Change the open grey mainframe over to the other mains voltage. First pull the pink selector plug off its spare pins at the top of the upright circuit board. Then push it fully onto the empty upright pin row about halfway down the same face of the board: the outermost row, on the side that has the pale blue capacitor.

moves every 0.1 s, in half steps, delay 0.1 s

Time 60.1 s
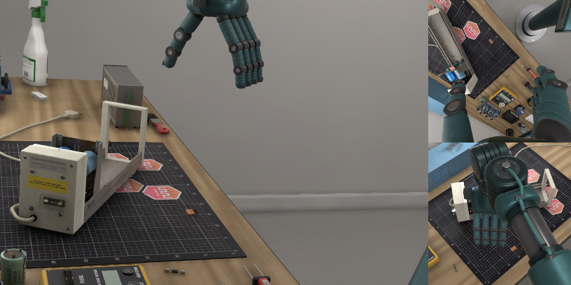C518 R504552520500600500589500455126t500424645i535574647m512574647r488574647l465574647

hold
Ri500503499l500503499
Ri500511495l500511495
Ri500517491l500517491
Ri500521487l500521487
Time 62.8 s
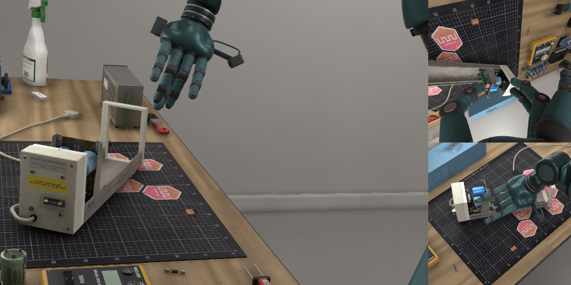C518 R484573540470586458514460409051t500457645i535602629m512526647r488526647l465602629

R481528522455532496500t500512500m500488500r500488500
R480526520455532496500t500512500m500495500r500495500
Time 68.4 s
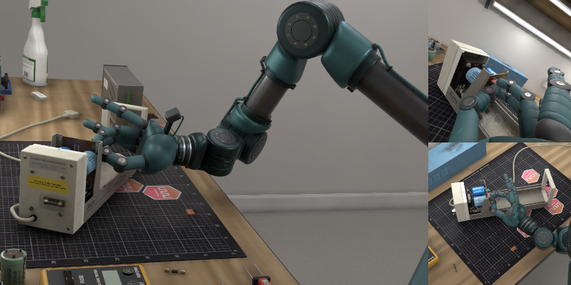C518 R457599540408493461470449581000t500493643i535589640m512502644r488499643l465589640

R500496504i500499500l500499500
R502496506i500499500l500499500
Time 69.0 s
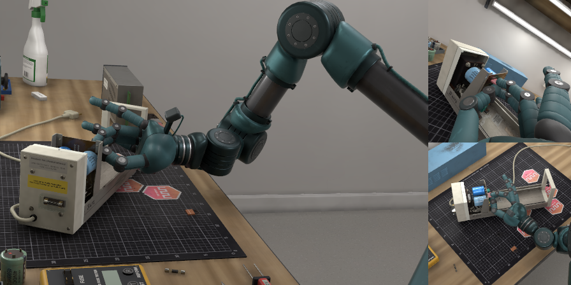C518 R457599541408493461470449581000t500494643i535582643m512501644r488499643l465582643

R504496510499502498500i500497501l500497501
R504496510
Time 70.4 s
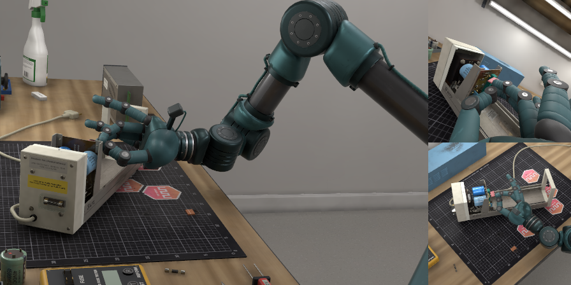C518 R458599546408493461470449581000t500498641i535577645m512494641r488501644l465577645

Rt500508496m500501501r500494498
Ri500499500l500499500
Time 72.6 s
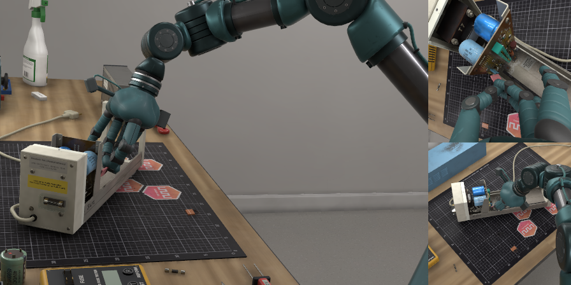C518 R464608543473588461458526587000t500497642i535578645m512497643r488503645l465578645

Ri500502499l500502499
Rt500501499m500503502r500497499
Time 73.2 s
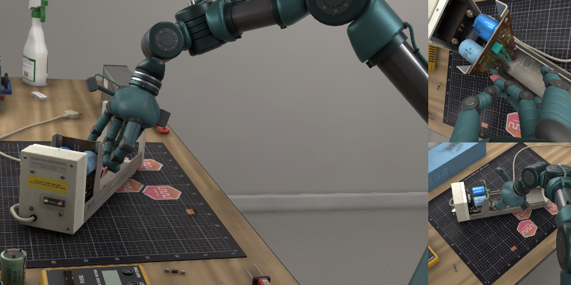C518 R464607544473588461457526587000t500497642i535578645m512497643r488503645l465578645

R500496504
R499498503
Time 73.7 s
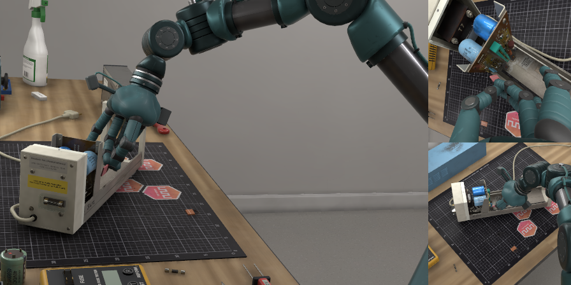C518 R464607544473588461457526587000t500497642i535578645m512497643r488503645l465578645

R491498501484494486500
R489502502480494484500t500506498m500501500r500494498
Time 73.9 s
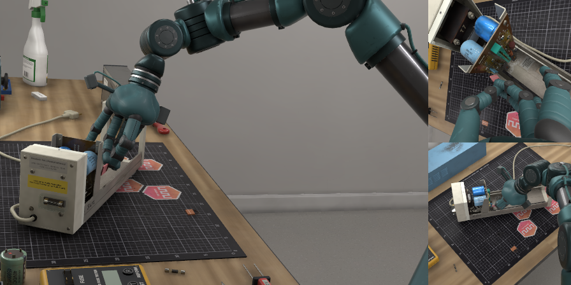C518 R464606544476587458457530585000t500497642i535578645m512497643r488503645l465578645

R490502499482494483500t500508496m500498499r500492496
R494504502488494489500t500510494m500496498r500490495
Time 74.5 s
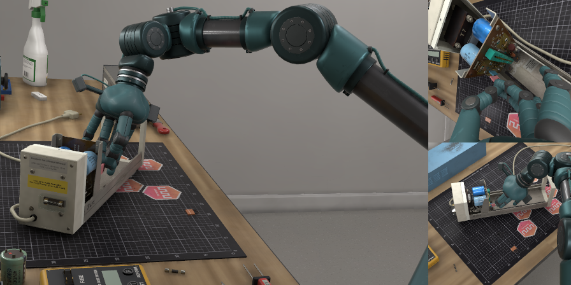C518 R462607544486584448457542580000t500498642i535578645m512498643r488503645l465578645

R496502500
R496500500r500495498
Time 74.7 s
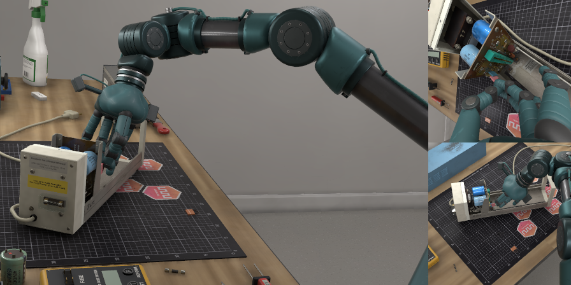C518 R461607545486584448457542580000t500498642i535577645m512498643r488503645l465577645

R496500500
R496500500
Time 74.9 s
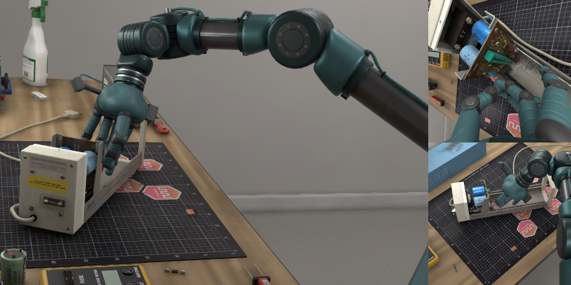C518 R461607545486584448457542580000t500498642i535577645m512498643r488504645l465577645

hold
Ri500501500l500501500
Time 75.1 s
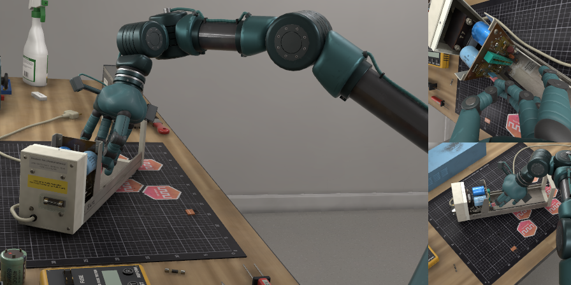C518 R461607545486584448457542580000t500498642i535577645m512498643r488504646l465577645

hold
hold
R503500501496502500500
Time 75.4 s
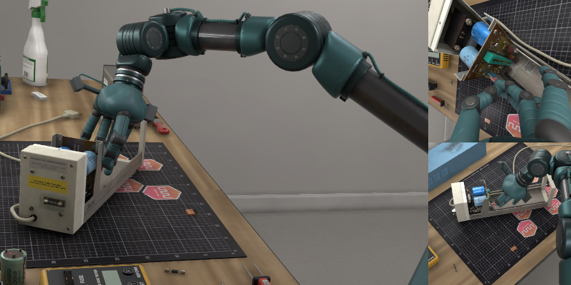C518 R461607545486584448457542580000t500498642i535578645m512498643r488504646l465578645

R504500502492502503500
R505500504490504504500
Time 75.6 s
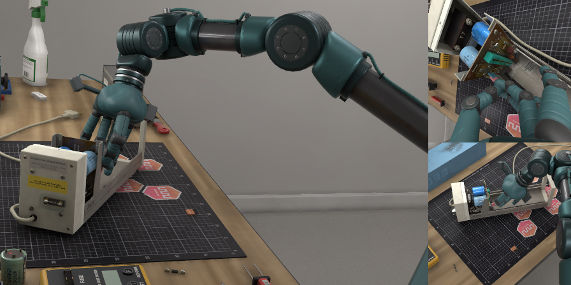C518 R461607544486584448457542580000t500498642i535578645m512498643r488504646l465578645

R504500502490504504500
R504498502489504502500
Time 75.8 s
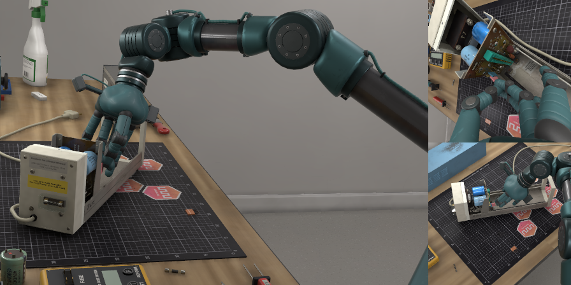C518 R461607545484582445457545579000t500498642i535578645m512498643r488504646l465578645

R505500504489502502500
R504500502494502502500
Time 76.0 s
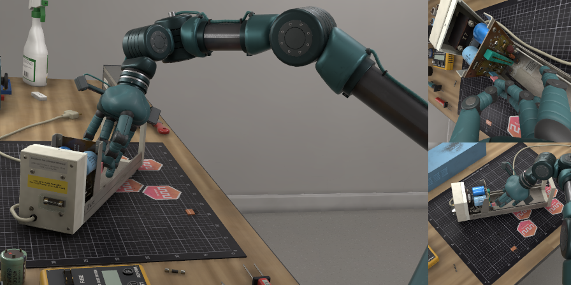C518 R461606545482580443458547578000t500498642i535578645m512498643r488504646l465578645

hold
hold
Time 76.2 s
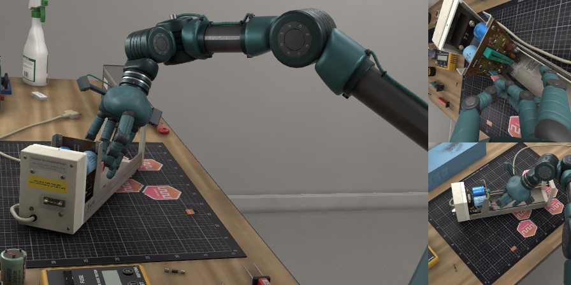C518 R462606545482578440458549577000t500498642i535578645m512498643r488504646l465578645

Rt500505498m500499500r500494498
Rt500504498m500500501
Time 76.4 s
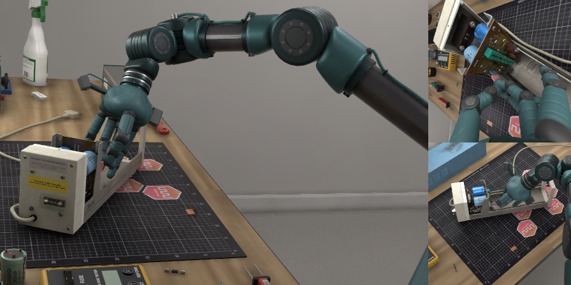C518 R462606545481578441458549577000t500498642i535578645m512498643r488504646l465578645

R500500500500498500500
R501500502502496499500
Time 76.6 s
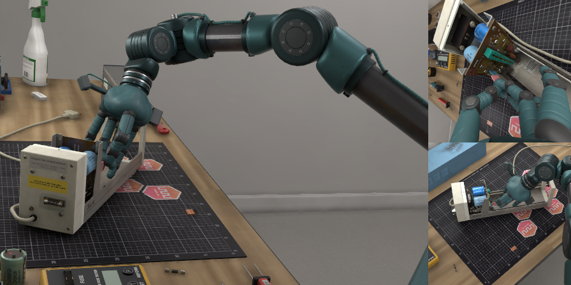C518 R462606545481578441458549577000t500498642i535578645m512498643r488504646l465578645

R504500502505494497500
R506500498505492497500t500504498m500501500
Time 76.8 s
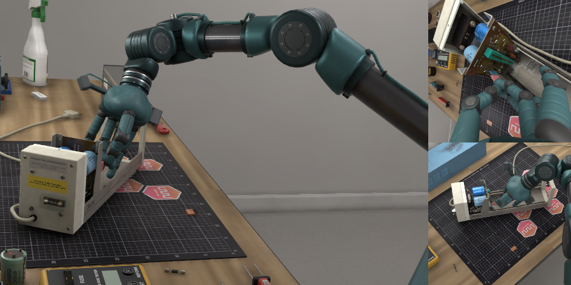C518 R462606545482578441458548577000t500498642i535578645m512498644r488503646l465578645

R504500495505494497500
R500502493
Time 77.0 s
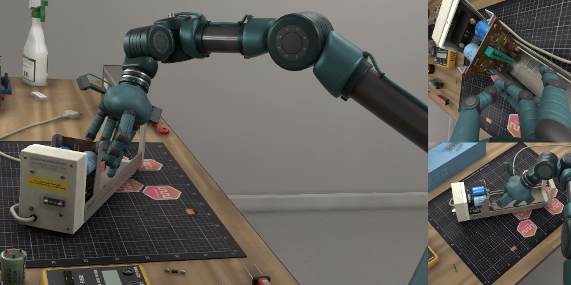C518 R463606545484580442456547577000t500497642i535578645m512498644r488503646l465578645

R500500493
hold
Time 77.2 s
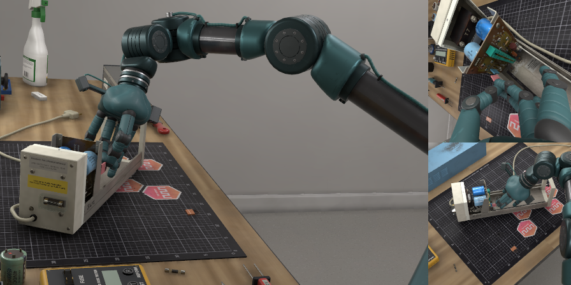C518 R463606545486581443456547577000t500498642i535578645m512498643r488503646l465578645

hold
hold
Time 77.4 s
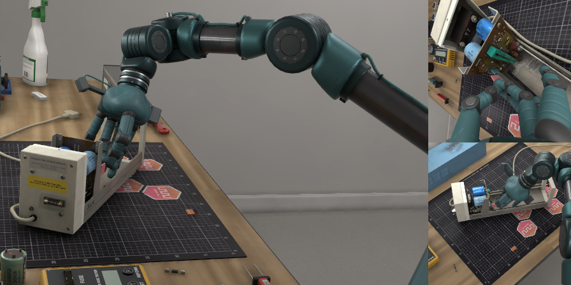C518 R463606544486581443456547577000t500498642i535578645m512498643r488503646l465578645

R499498498
hold
R500498496
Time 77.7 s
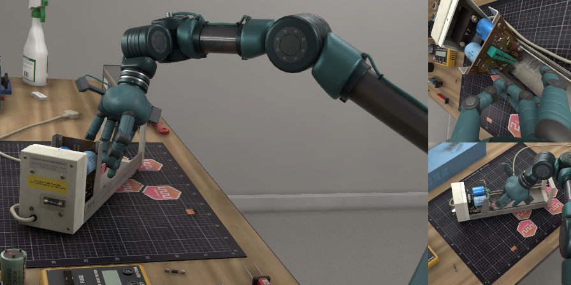C518 R463606544486581443456547577000t500498642i535578645m512498643r488503646l465578645

R500500496
hold
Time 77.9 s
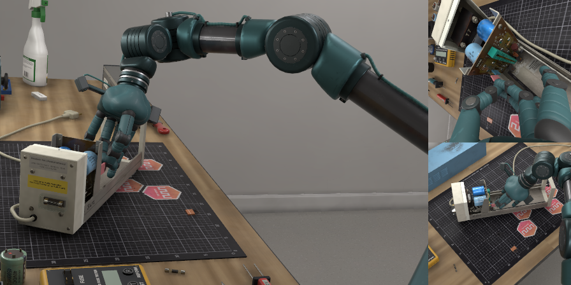C518 R463606544486581443456547577000t500498642i535578645m512498643r488503646l465578645

R498500497
R498500497
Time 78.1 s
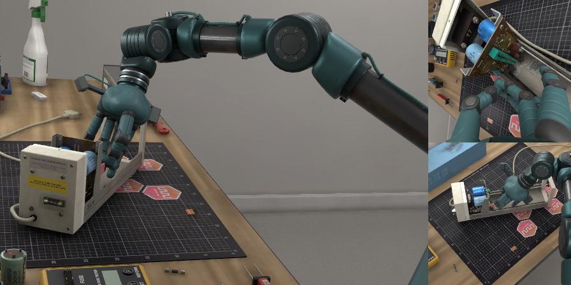C518 R463606544486581443456547577000t500498642i535578645m512498643r488503646l465578645

R498500497
R498500497
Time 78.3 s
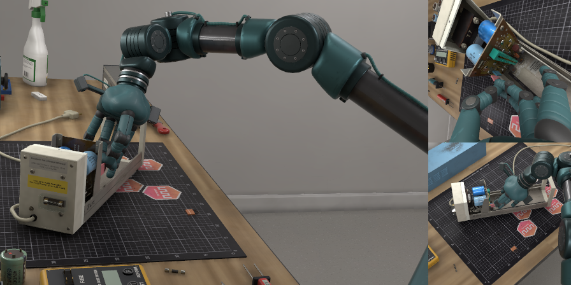C518 R462606543486581443456547577000t500498642i535578645m512498643r488503646l465578645

Rt500505497m500499499r500494497
hold
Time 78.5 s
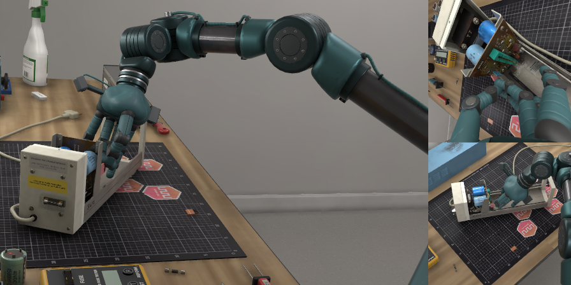C518 R462606543486581443456547577000t500498642i535578645m512498643r488504646l465578645

Rt500506496m500498499r500492496
Rt500503498m500500501r500495498
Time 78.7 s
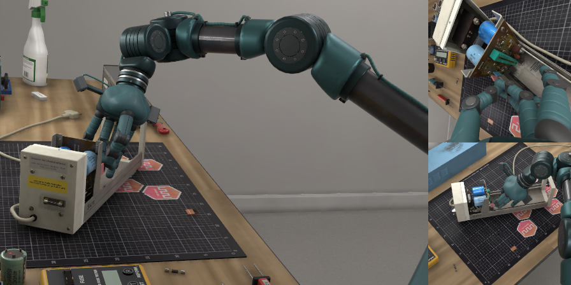C518 R462606543486581443456547577000t500498642i535578645m512498643r488504646l465578645

Rt500505497m500499499r500493497
Rt500505498r500494498
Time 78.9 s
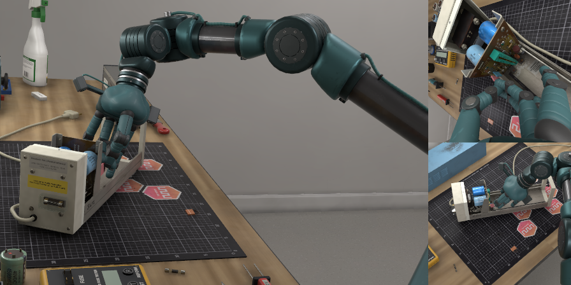C518 R462606543486581443456547577000t500498642i535578645m512498643r488503645l465578645

Rt500508496m500497498r500492496
R499502498t500504498m500500501r500495497
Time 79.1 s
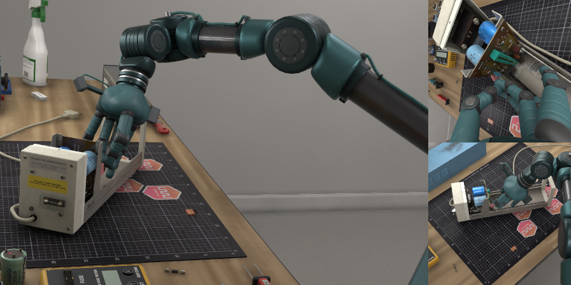C518 R462606543486581443456547577000t500498642i535578645m512498643r488503646l465578645

R498502497
R498504497t500504498m500499500r500494498
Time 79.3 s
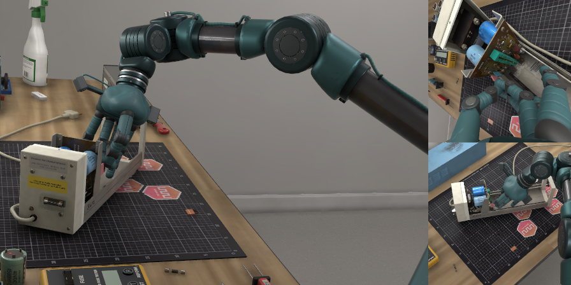C518 R462606543486581443456547577000t500498642i535578645m512498643r488503645l465578645

R497504495t500506497m500498499r500492497
Rt500508496m500496498r500490496
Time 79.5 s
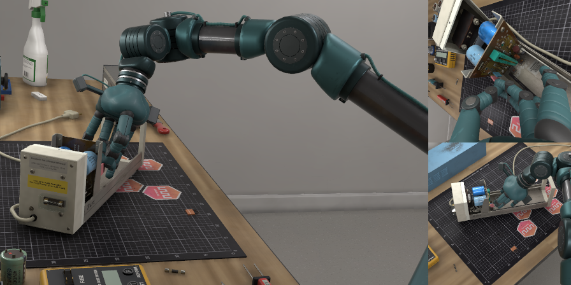C518 R462606543486581443456547577000t500498642i535578645m512498643r488504645l465578645

R497502495t500510494m500495497r500489495
Rt500512493m500493496r500488494
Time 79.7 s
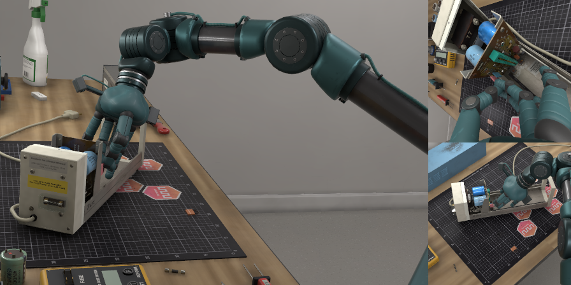C518 R462606543486581443456547577000t500498642i535578645m512498643r488503645l465578645

Rt500513492m500492496r500486493
hold
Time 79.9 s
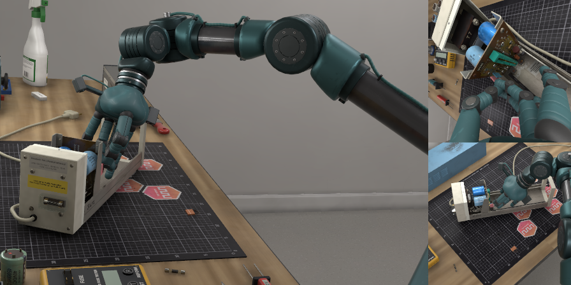C518 R462606543486581443456547577000t500499642i535578645m512498643r488503645l465578645

hold
R498502494
hold
R499502491
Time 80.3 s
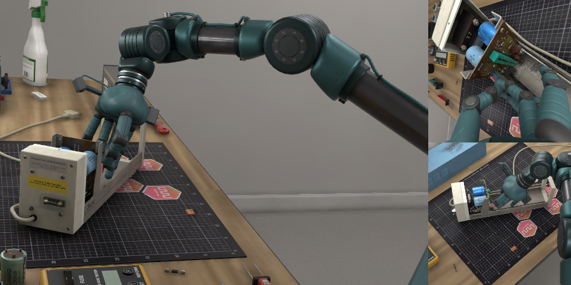C518 R462606543486581443456547577000t500499641i535578645m512498643r488503645l465578645

R498504489
hold
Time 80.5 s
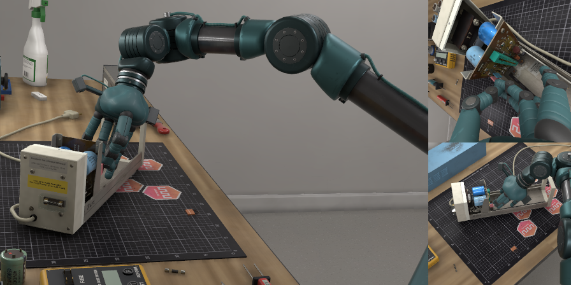C518 R462606542486581443456547577000t500499641i535578645m512498643r488503645l465578645

R498504489
hold
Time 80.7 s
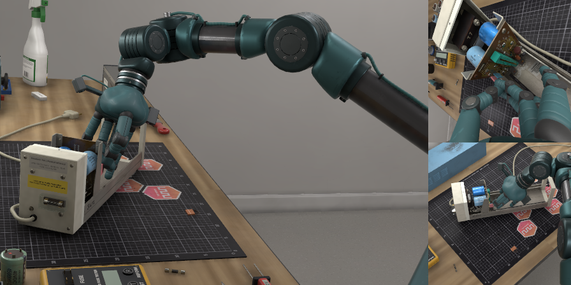C518 R462606542486581443456547577000t500499641i535578645m512498643r488503645l465578645

hold
R497504492
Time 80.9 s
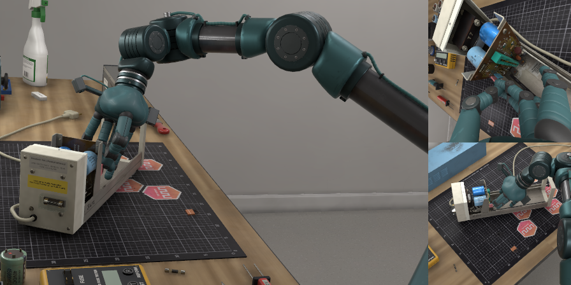C518 R462606542485581443456547577000t500499641i535578645m512498643r488503645l465578645

hold
hold
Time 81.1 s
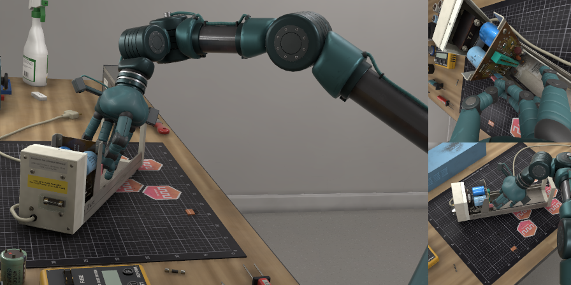C518 R462606542485581443456547577000t500499641i535578645m512498643r488503645l465578645

hold
R498506489
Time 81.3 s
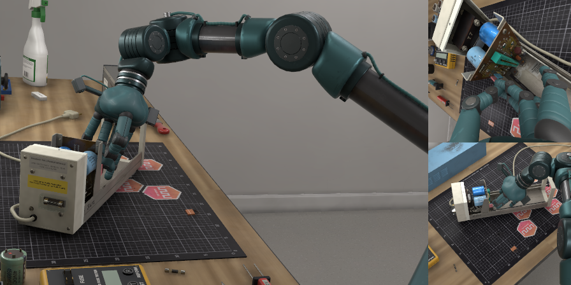C518 R462606542485581443456547577000t500499641i535578645m512498643r488503645l465578645

hold
hold
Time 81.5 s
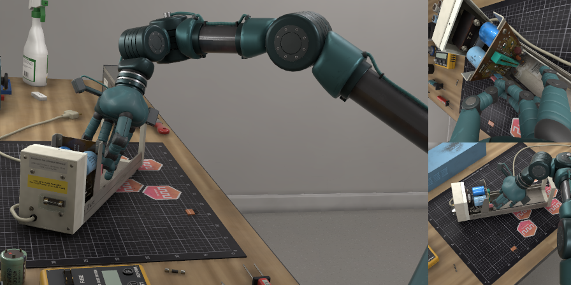C518 R462607542485581443456547577000t500499641i535578645m512498643r488503645l465578645

hold
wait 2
R497504492t500509494i500502498m500495497r500490494l500502498
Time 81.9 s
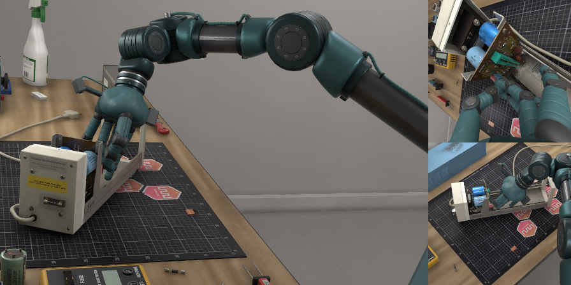C518 R462607542485581443456547577000t500499641i535578645m512498643r488503645l465578645

R498502494t500495500i500511494m500508501r500503499l500511494
R499502498t500479503i500518489m500522504r500518501l500518489
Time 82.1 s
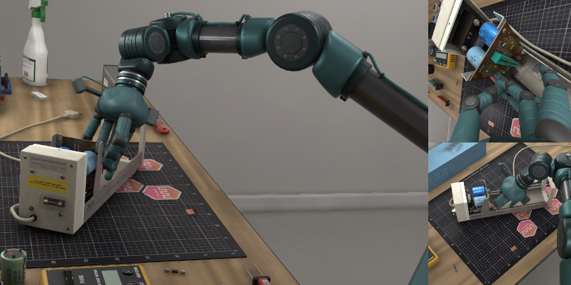C518 R462607542485581443456547577000t500499641i535579645m512499643r488503645l465579645

R500500500500498500500t500473503i500518489m500526504r500522501l500518489
R499498503i500513491m500525505r500519502l500513491
